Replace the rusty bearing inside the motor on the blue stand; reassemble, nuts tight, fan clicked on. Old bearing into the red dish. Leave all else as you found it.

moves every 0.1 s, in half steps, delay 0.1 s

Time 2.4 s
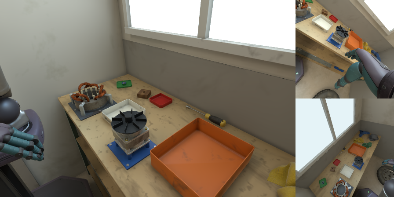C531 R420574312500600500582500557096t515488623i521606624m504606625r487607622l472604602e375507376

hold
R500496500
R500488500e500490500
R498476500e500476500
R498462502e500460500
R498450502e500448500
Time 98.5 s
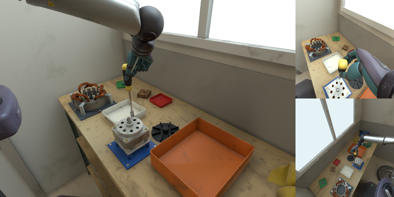C531 R481558392454588509525503597026t513524626i523564624m504565625r490540566l478539559e427479325

R498500499
R498502499
R498504499
R498506499
hold
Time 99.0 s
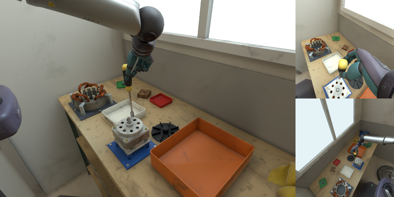C531 R481558392454589509525503597026t513524626i523564624m504565625r490540566l478539559e427479325

R497504501
R497504501
hold
hold
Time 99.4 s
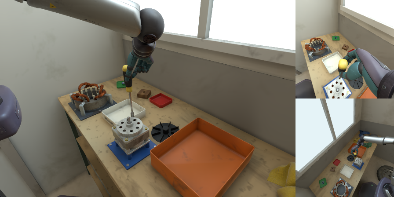C531 R481559392454589509525503597026t513524626i523564624m504565625r490540566l478539559e427479325

R496502498
R496502498
R498504499
R498498499
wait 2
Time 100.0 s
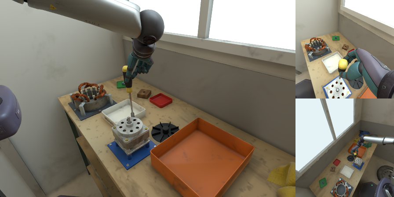C531 R481559392454589509525503597026t513524626i523564624m504565625r490540566l478539559e427480325

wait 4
R497498501500498500500
R497498501500492500500
R497498503500482500500
R497500503500474500500
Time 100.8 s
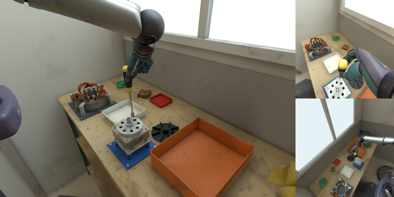C531 R481559392454588509525503597026t513524626i523564624m504565625r490540566l478539559e428480325

R496500505500464500500
R498498505500456500500
R498500505500452500500
R496500505500448500500
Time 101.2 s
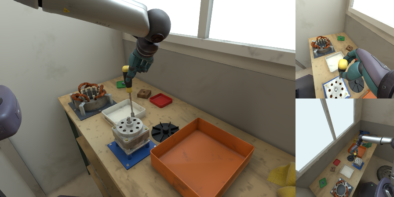C531 R481559392453588501509503600026t513524626i523564624m504565625r490540566l478539559e432483327

R496500505500448500500
R494498504500446500500
R496498505500452500500
R498498499500500500500
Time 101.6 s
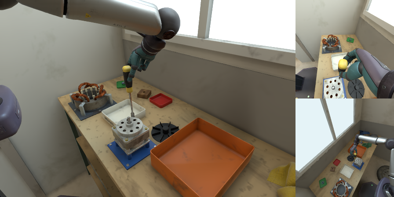C531 R481559393455589489482503598026t513524626i523564624m504565625r490540566l478539559e438489332

hold
R498498495
hold
hold
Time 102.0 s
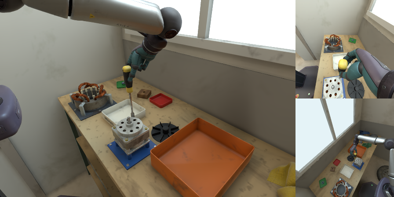C531 R481559392455589488480503598026t513524626i523564624m504565625r490540566l478539559e438489333

hold
R496498498500504500500
R496500498500510500500
R496500498500514500500
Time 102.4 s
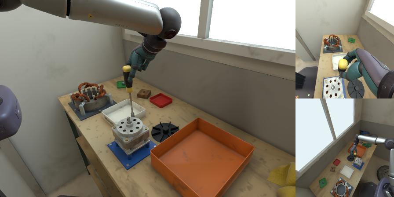C531 R481559393455588489482503598026t513524626i523564624m504565625r490540566l478539559e438489332

R496500498500516500500
hold
R497500501500502500500
R497500501501492498500
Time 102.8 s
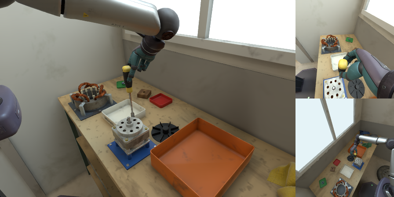C531 R480559393454588492489503599026t513524626i523564624m504565625r490540566l478539559e436487331

R497500501500484500500
R497500501500488500500
R497500501500498500500
R498500499500508500500
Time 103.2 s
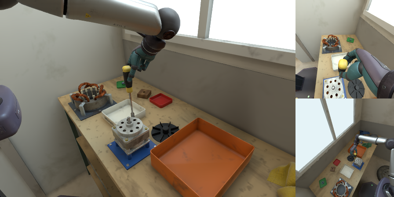C531 R480559393454588490484503599026t513524626i523564624m504565625r490540566l478539559e437488332

R497498497500512500500
R496500498500508500500
R496500500500500500500
R497500501500496500500
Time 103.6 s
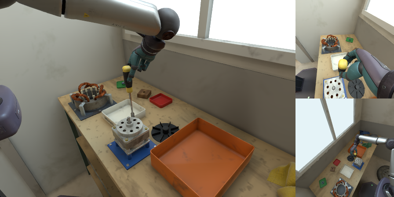C531 R481559392454588492488503599026t513524626i523564624m504565625r490540566l478539559e436488331

hold
hold
hold
R496498500501498498500
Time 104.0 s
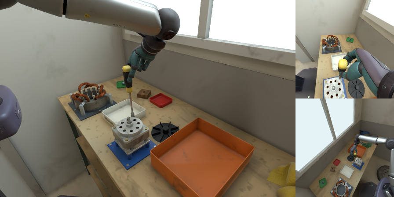C531 R481560393454588491486503599026t513524626i523564624m504565625r490540566l478539559e437488331

R496494500
R497490501501500498500
R498488499500510500500
R497486497500524500500
R496490494500554500500
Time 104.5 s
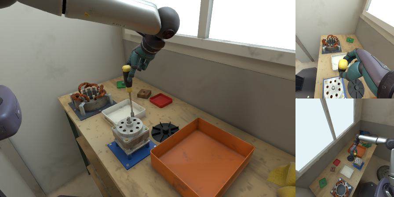C531 R481559393454589491486503599026t513524626i523564624m504565625r490540566l478539559e436487331

R495492491500582500500
R493496490500612500500
R492496490500630500500
R492498490500642500500
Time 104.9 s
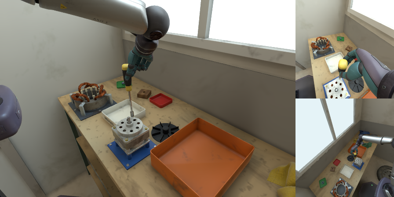C531 R480558393454588507520503598026t513524626i523565624m504565625r490540566l478539559e428479326

R490498489500648500500
R488500488500650500500
R486502487498646499500
R488502488498616499500
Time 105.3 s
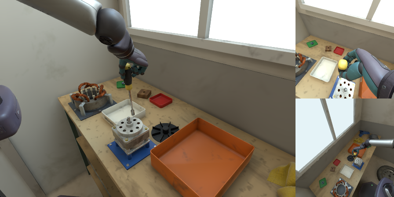C531 R480557393470588537581503558026t513524626i523565624m504565625r490540566l478539559e407464326

R492500490498584499500
R494498493499554497500
R495498496500540500500
R496498498500534500500
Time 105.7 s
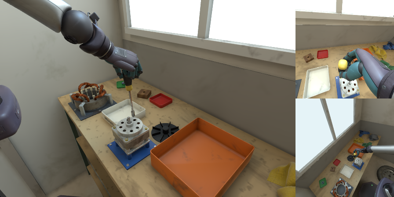C531 R479558392491588546599504512026t513524626i523565624m504565625r490540566l478539559e394455337

R496498500500530500500
R496498500498530499500
R496498498498530499500
R496498498498530499500
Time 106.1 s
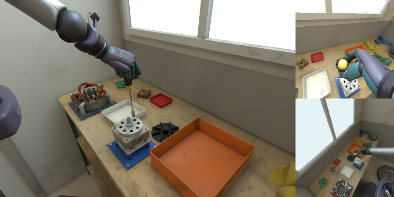C531 R479558392501589547600504492026t513524626i523565624m504565625r490540566l478539559e391453344

R495498498500530500500
R495498498500528500500
R496498498501526498500
R496498498501524498500
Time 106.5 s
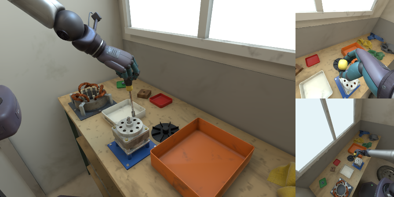C531 R479558392508589545597504476026t513524626i523565624m504565625r490540566l478539559e387452355

R496498498501522498500
R496498498500522500500
R496498498500522500500
R498498499498522499500
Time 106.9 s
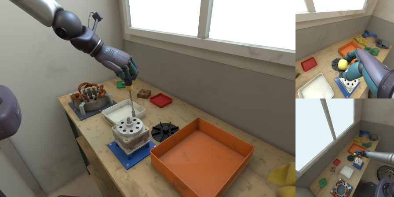C531 R479558392514588545594503465026t513524626i523565624m504565625r490540566l478539559e383452364

R498496499498522499500e472512571
R498496499498522499500
R498496499500522500500
R497496497500524500500
